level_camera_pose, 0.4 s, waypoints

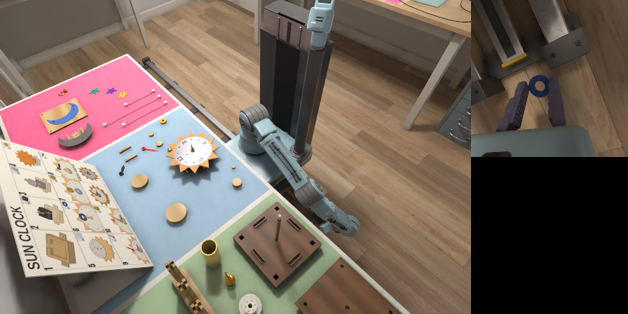R 406 1428 651, -23 84 49, 90 0 43, 31. Base. Camera 1525, -5 79 62, 100 6 0
R602857413477584549590500543031 B500500500

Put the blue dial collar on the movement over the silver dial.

R602832413477584549590500543025
